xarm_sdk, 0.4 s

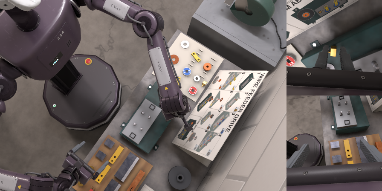R 446 -244 202, 5 72 -69, 100 -7 0, 110. L 617 89 79, 0 0 -100, -54 -84 0, 24. Base. Camera 633 -167 1401, -13 18 -97, 82 57 0
right.set_servo_cartesian([445.8, -243.8, 202.5, 179.8, -46.1, 86.2])
right.set_gripper_position(850)
left.set_servo_cartesian([616.7, 88.8, 79.4, 179.9, 0.0, -32.5])
left.set_gripper_position(185)
base.move(0.0, 0.0, 0.0)

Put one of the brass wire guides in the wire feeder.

right.set_servo_cartesian([445.7, -243.8, 202.6, 179.7, -46.0, 86.2])
left.set_servo_cartesian([617.1, 88.9, 58.8, 180.0, -0.1, -32.7])
base.move(0.0, 0.1, 0.0)
